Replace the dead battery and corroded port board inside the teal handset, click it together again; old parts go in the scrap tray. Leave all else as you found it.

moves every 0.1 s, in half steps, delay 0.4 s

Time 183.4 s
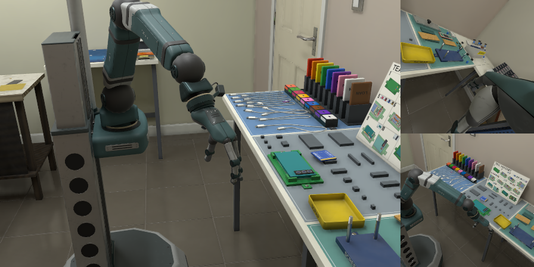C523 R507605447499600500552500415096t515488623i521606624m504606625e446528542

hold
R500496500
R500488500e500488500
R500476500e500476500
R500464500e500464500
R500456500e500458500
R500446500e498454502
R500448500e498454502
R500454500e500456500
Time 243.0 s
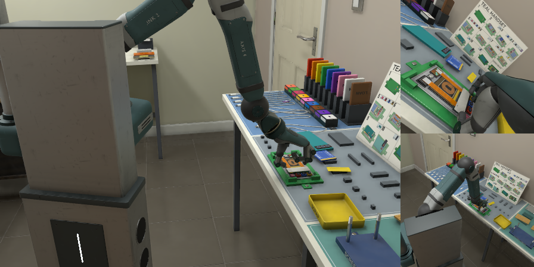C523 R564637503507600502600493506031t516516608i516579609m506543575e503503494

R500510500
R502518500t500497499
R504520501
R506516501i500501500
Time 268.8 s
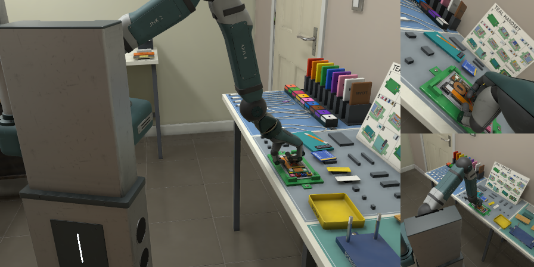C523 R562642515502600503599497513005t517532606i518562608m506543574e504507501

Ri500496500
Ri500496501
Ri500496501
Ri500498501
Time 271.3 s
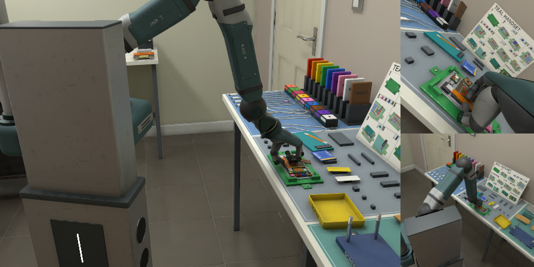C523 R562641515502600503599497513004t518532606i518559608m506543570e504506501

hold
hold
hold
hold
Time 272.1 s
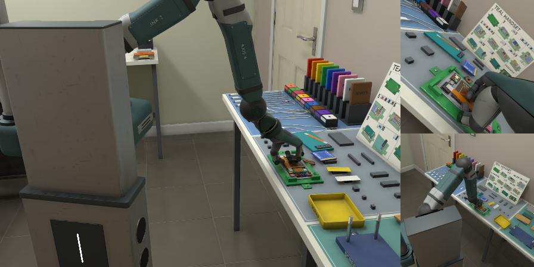C523 R562641515502600503599497513004t518532606i518559608m506543570e504506501

hold
Ri501495500
Rt500499500
Rt500501498i500498498m500500499
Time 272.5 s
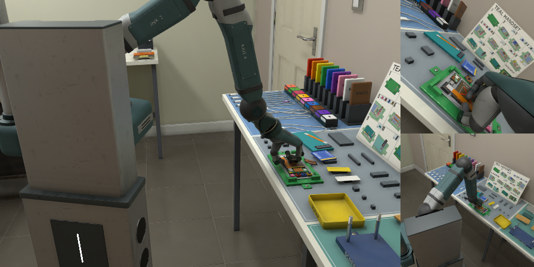C523 R562641515502600503599497513004t518532606i518559608m506543571e504506501

Rt501502498i501497498m500500497
R500498500i500497498
R500490500t501503499i501496498m500500497
R500480500t500503499m500500497
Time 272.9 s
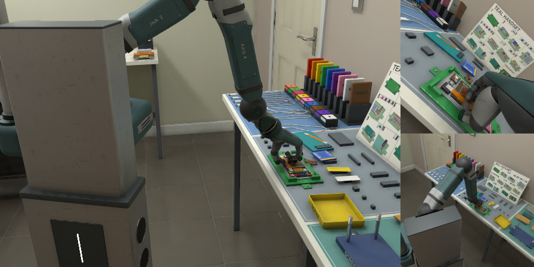C523 R562641515502600503599497513000t517534607i519555608m506543574e504506501

R500476500m500500497
R502478500m500500497
hold
R500496500i500497499m500500497
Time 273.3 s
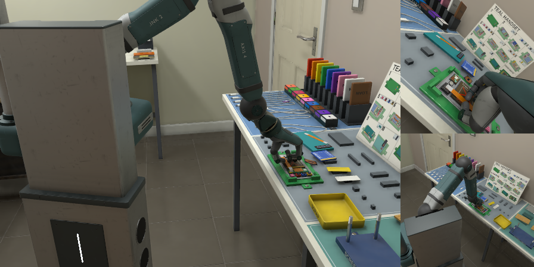C523 R561640515502600503599498513000t518534606i519555608m507543571e504506501

hold
hold
R503488504m500501498
R506478509500498500500i501498499m500501499
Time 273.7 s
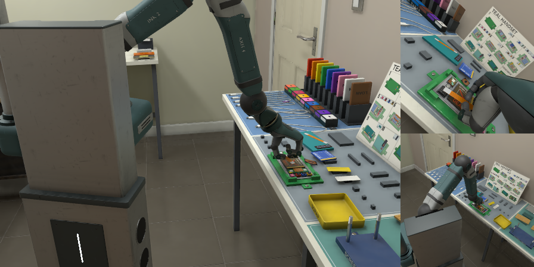C523 R562637515502600503599497513000t518534607i519554607m507543568e501503500

R517482526500494500500m500501500
R528492546500492500500i500498499
R542498566500488502500m500500501
R548498575500488500500
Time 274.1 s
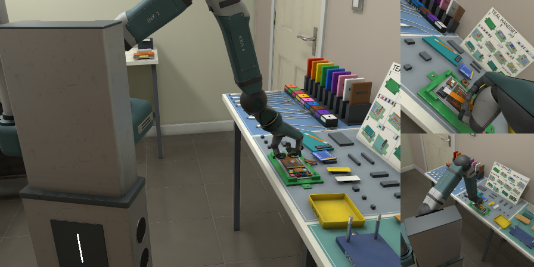C523 R562635515502600503599497513000t517534607i519554608m507544565e501502500

R549498581500486500500t501503498m500500501
R549500583500486500500
R549500585500488500500
R549500585502488500500
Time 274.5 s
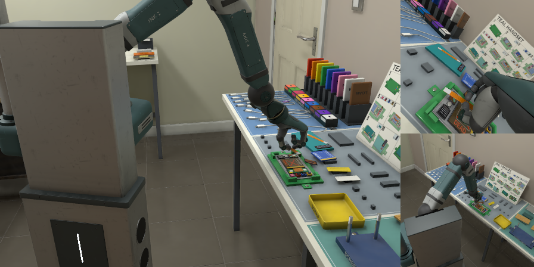C523 R568633525501600503598498520000t517534607i519554608m507544565e501503504

R549500585502490498500
R549502581502490498500
R540512568500492500500
R529524552500494500500
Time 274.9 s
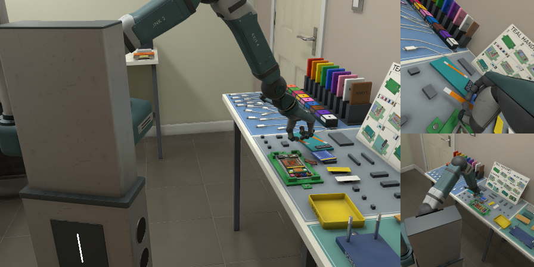C523 R579633542501600503596499529000t518534607i519554608m507545566e503509511

R517532527i500499500m500499501
R506534511
R500526502
R498518500
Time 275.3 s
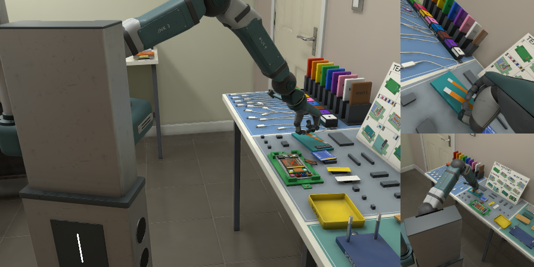C523 R588635557500600503594499535000t518534607i519554608m507545566e506518518

R500508500
R500504500t500502499
R500502500t500501500i500499500
Rt500499500i500501500
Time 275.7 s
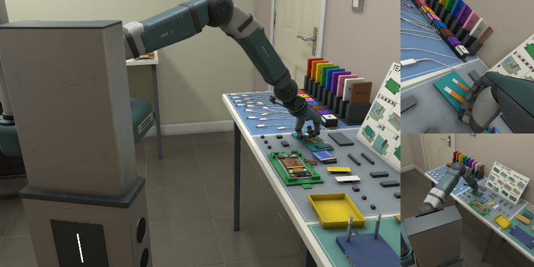C523 R589641559501600503593498536000t518535606i519555608m507544567e508525520

Rt500496501i499503500
Rt500494501i499506499
Rt500497500i499509500m500500502
Ri499506499m500499504
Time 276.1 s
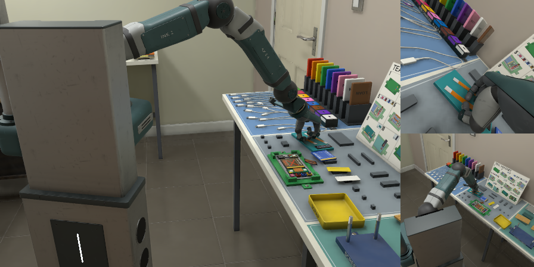C523 R589642560501600503593498536000t517534606i519555609m507544567e508526520

Ri500503500m500500506
hold
Rm500501503
hold
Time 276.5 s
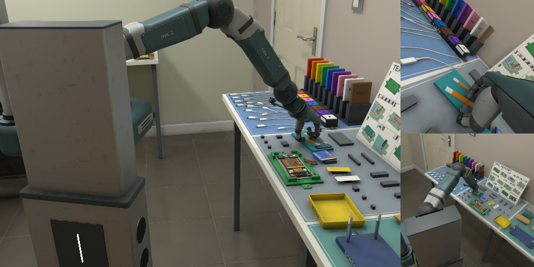C523 R589642560501600503593498536008t517530607i518562608m507543568e508526520

Rm500500501
hold
hold
hold
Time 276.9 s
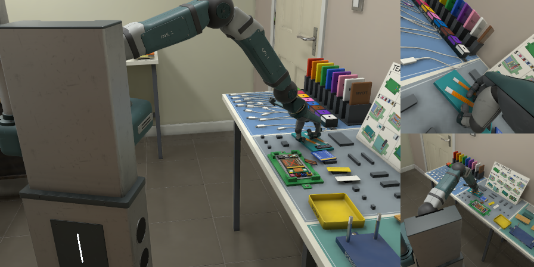C523 R589642559501600503593498536008t517530606i518563608m507544573e508526520

hold
hold
R500488500
R498474498t500494500i499506500
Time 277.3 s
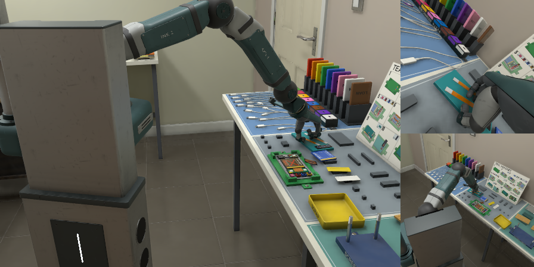C523 R589642559501600503593498536008t517530606i518563608m507543574e508526520

R494462489t498483504i497517503
R488458478500502500500i497517504
R476472455500506500500t498490503
R464490435500510502500t499495501
R458502422500512502500
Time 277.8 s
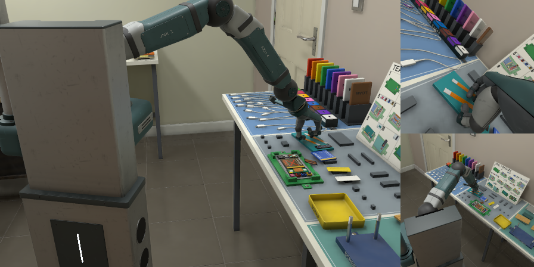C523 R589640559501600503593498536009t517529606i518564608m507543574e508524520

R457504418500514502500
R457504416500514502500
R455504416500514502500
R455506416500514502500
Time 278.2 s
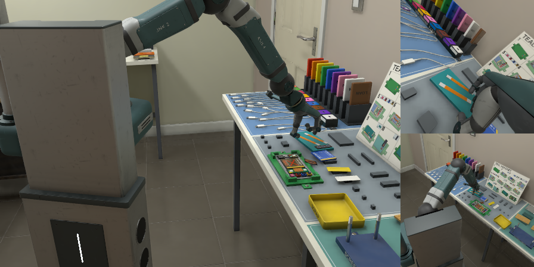C523 R585634551501600504595498532033t515514610i515581612m507543574e505515516

R458506420500514502500
R465504429500514502500
R471504440500512502500
R478504455500508502500
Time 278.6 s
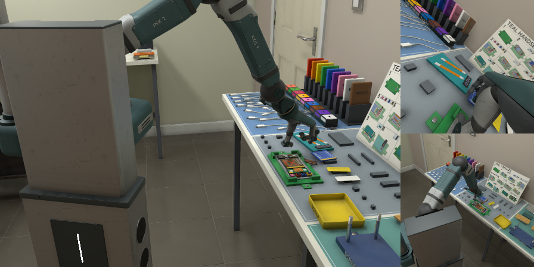C523 R576635534501600504597498523035t515512611i515581612m507543574e503508509

R485502470500506502500
R493502483
hold
hold
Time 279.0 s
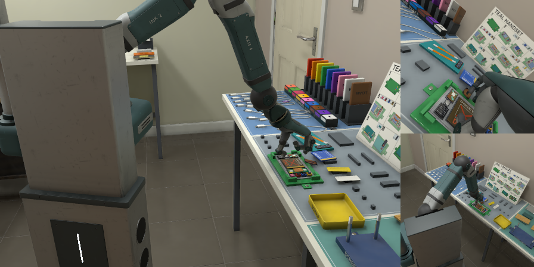C523 R568636520500600505599499513035t515512611i515581612m507543574e502504502

hold
R500510500
R500522500
R500526500
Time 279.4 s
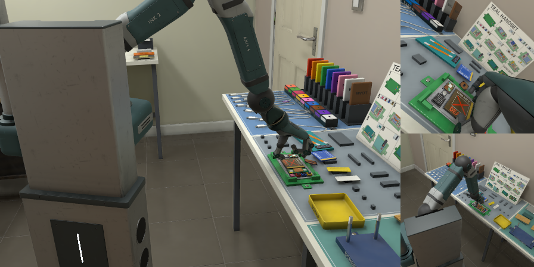C523 R566636516500600505599500510035t515512611i515581612m507543574e502504500

R500520500
R500512500
hold
R500502500
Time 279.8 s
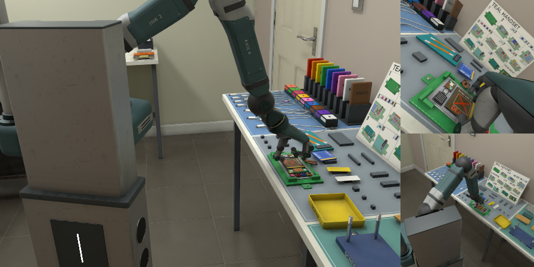C523 R566639516499600505599500510035t515512611i515581612m507543574e503505501

Rt501505496i501495496
hold
Ri500500499
Rt500505501i501493500m500500499
R502498500500500500500t500511500i502486498m500500497
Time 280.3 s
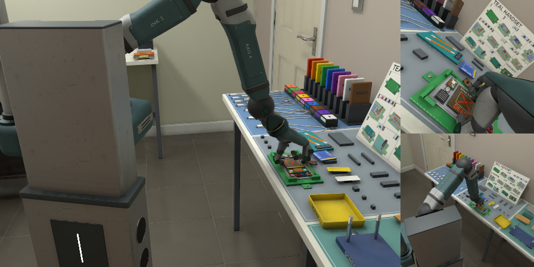C523 R566641516500600505599500510035t515512611i515581612m507543574e505508501

Rt501517498i503480495
Rt501518497m500500497
Rt501519496m500500497
Rm500500497
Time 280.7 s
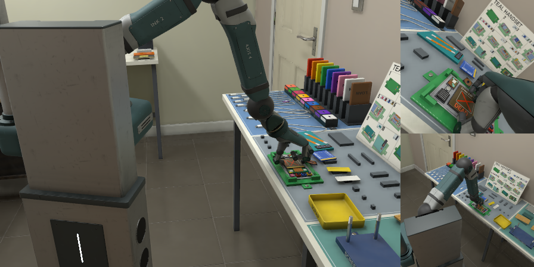C523 R566642516500600505599500510033t516514609i515581610m507543573e505508501

Rm500500497
Rm500500497
R500500500
R502498500498500502500m500500497
R504496501499500506500
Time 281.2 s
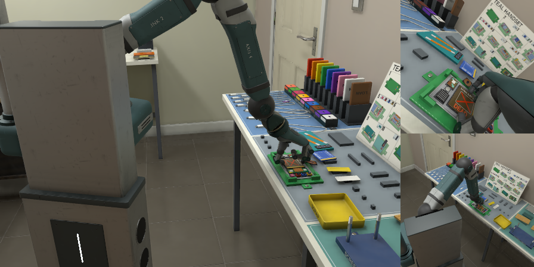C523 R566641516499600505599501510033t516514610i515580611m507544569e505508501

R504496501498500511500
R504494501498500513500m500501498
R504492501496500515500
R504492501497500517500
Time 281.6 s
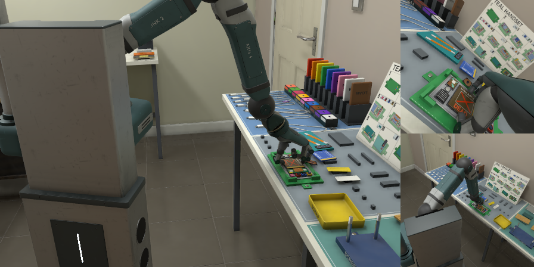C523 R566641516498600505599501510033t516514610i515580611m507544566e505507501

R502492500497500517500
R502492500496500515500
R500490500498500511500
R498488500
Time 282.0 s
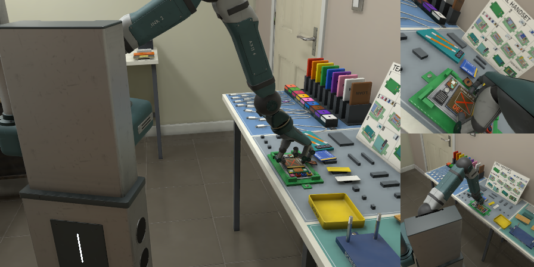C523 R566641516490599503599510510032t516515611i515578611m507544563e504507501

R496490499501500496500
R496490499502500487500
R496486499502500479500
R496484499504500477500
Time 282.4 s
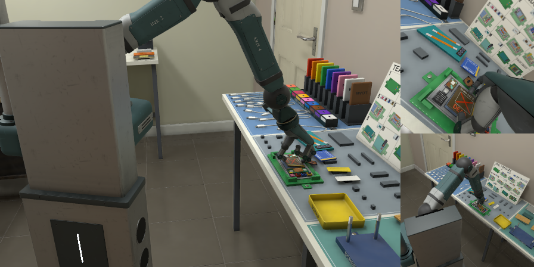C523 R566639516479598501597520510031t516515610i516578611m507545563e504507501

R496490499502500479500
R498494500502500486500
R498496500501500492500
hold
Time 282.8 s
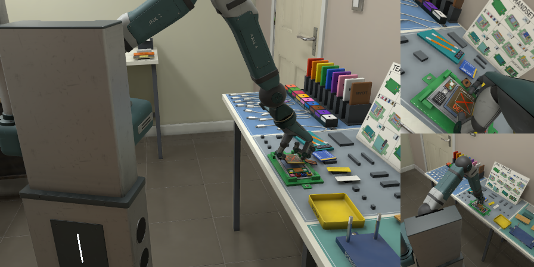C523 R566637516487599503599513510031t516515610i516578611m507545563e502504500

hold
hold
R500488500
R499476496
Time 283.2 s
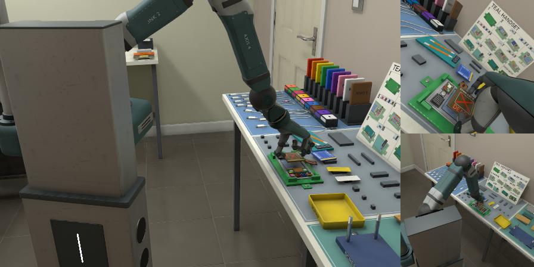C523 R566635516498600504599501511031t516515610i516578611m507545563e501503500

R501468480500504500500
R503470461500510500500
R507478436500514500500i502484495
R508488417500518500500
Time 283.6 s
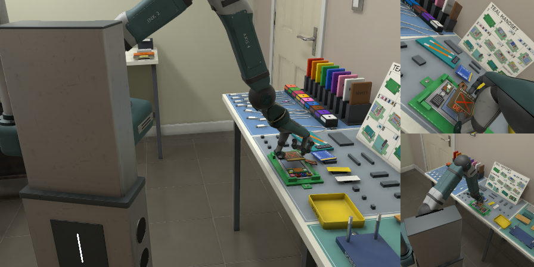C523 R566633516498600504599501511031t516515610i516578611m507545563e501502500

R508492407500520500500
R508494405500520500500
R508494403500520500500
R507494401500520498500
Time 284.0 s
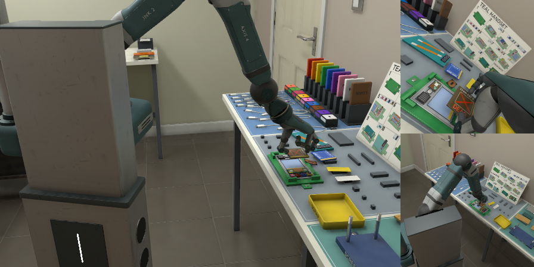C523 R567628506499600505600501503031t516515610i515578611m507545563e498498496

R507494401500520498500
R507494401500520500500
R508494403498518500500
R506494408498518500500
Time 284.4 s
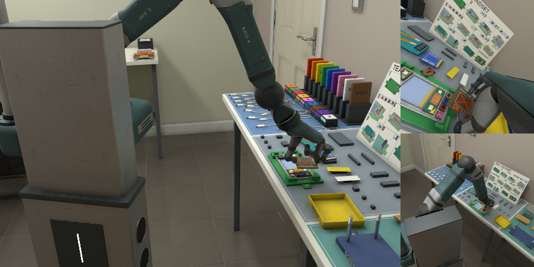C523 R569627487500600505599501489031t516515610i515578611m507545563e498497487

R504494418500516500500
R504494432500512498500
R503496449498508498500
R502498465498506500500
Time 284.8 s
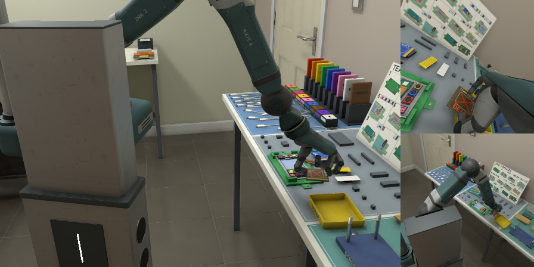C523 R571626468501600505597501475031t516515610i515578611m507545563e497497478

R501498482
hold
R500500498
hold
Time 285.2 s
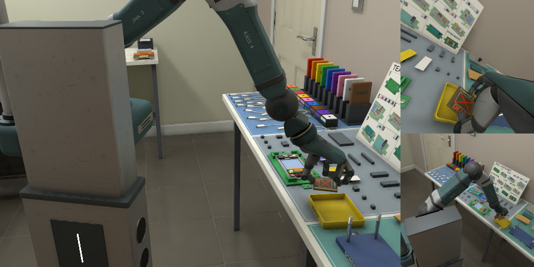C523 R572625455502600505594500467031t516515610i515578611m507545563e497498472

R500502500
R506510501
R514520502500500500500
R525536502500498500500
R527546503
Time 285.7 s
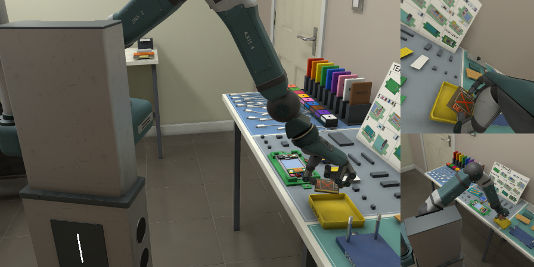C523 R572625454501600504594500466031t516515610i515578611m507545563e497499471

R519548503
R509542503
R500534502
R500524500
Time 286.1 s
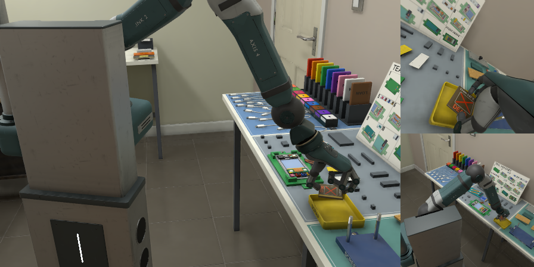C523 R575631454501600505594501467031t516515610i515578611m507545563e500502470

R500512500
R500506500t501514496i502488497
Rt500505499i500496499
Rt500499502i500501502
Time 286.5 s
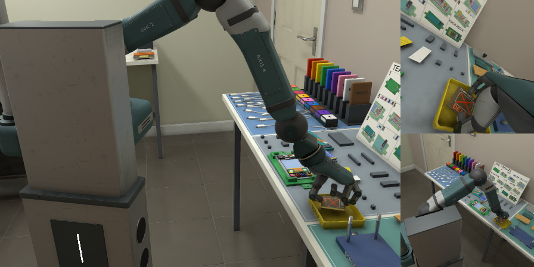C523 R577639455501600505595500468031t516515610i515578611m507545563e505510470

Rt500499502
Rt499499501
Rt500499500i500502501m500499504
Rt500498500m500499506
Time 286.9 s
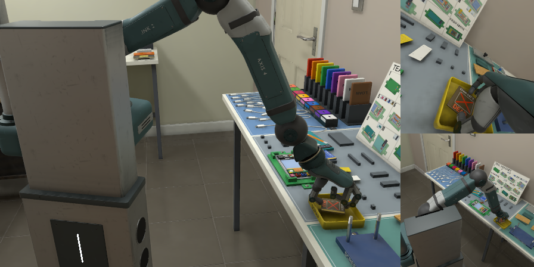C523 R577640454501600505595500468031t516515610i515578611m507545563e505511469

Rt500498500i500502500m500500507
R498498500m500500506
R498488500i500501500m499500505
R500474500t500499500i500501500m499500504
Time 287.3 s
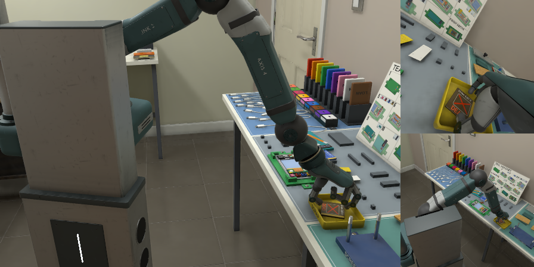C523 R577640454501600505595500468033t515514612i515580613m507544565e505511469

R498460500
R494452499
R484452499
R475456498500502500500
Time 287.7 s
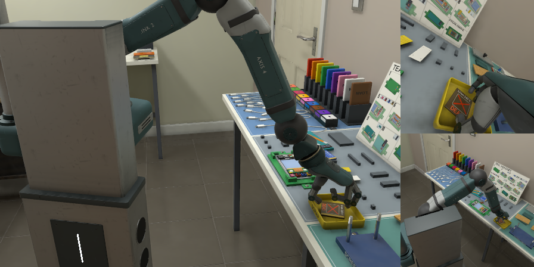C523 R577638454501600505595500467035t515512612i515581613m506543572e505510469

R475466496
R479478496500502500500
R487490498
hold
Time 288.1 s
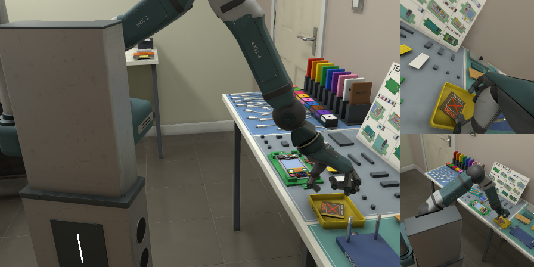C523 R575629454502600504594500467036t516512612i515582613m506544574e500503470

R500498500
hold
hold
hold
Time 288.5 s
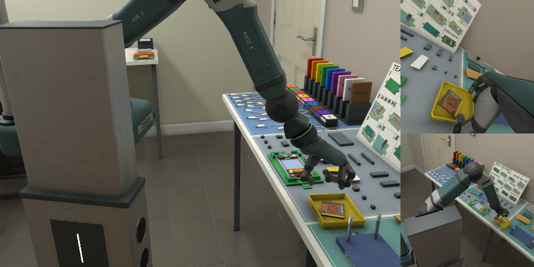C523 R571625454502600505594500466036t515512612i515582613m506544574e496498471

Rt500500501i500501502m500500501
Rt501496506i500507507m500501512
Rt503488511i502515512m499511533
Rt497481510i504520509m498539547
Rt499481505i505516503m499559538
Rt501488501i504507500m499552519
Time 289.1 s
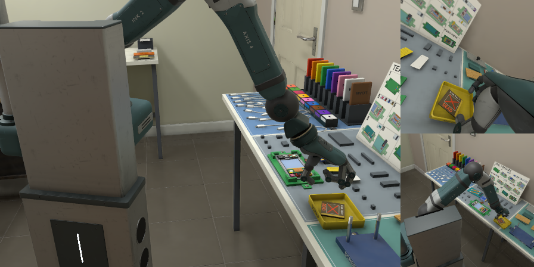C523 R571625454502600505594500466037t516511612i515583614m506544575e496498471

Rt501495500i503502500m500525503
Rt500498500m500511499
hold
Rm500504500
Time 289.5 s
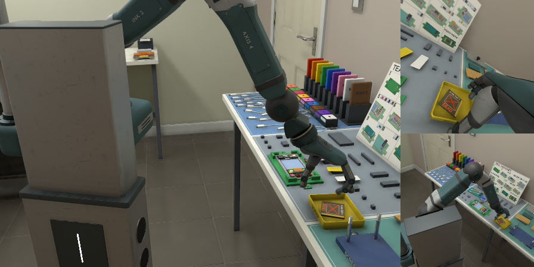C523 R571625454502600505594500466090t515491623i519604624m504587625e496498471

R501500508500498500500t499510501i500495501m500495500
R505502519500496500500t499509501m500489500
R512502534500492500500t500508501i500496500
R517504552500490500500t500503500i500501499m500495500
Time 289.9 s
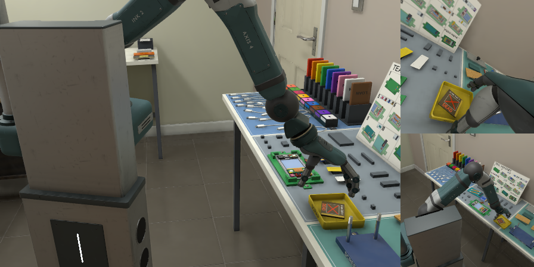C523 R571625454502600505594500466096t516488623i521605625m504606625e496498471

R523504571500486500500m500498500
R527504585500482500500i500507498
R531506594500480500500t500505501i500505499m500498500
R531506596500480500500t500501500i500504498m500499500
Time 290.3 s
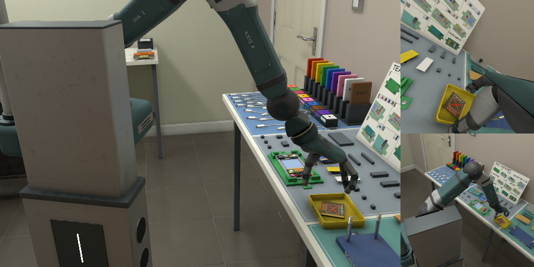C523 R573625459501600504595500470084t515497624i521596627m504596625e497499472

R531506598500482500500t500499500m500501500
R531504598502482500500i500498499m500501500
R531506598500482500500i500497500
R531506598500482500500
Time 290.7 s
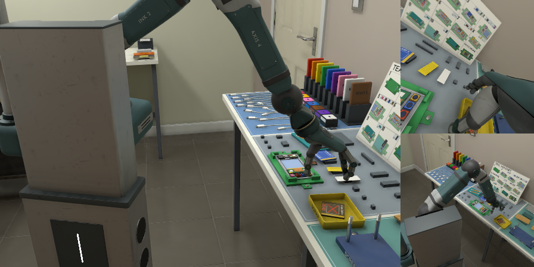C523 R578626476501600504598500482082t515500625i521599626m504595625e500500480

R531506598500482500500i500498500
R529506598502484498500
R529506598502484498500
R529506596500484500500
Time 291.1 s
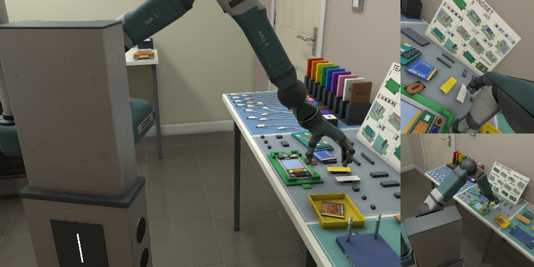C523 R585627495500600504600501495083t515498625i521597626m504595625e503504489

R528506589500486500500
R523510575500488500500
R515516552500492500500
R507522527
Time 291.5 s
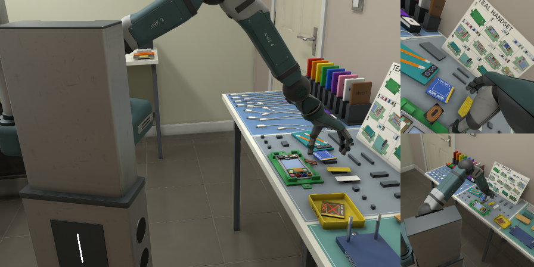C523 R591629515500600505600500508082t515498625i521595625m504595625e506508498

R502518510
R501510504502500498500
R500502502
hold
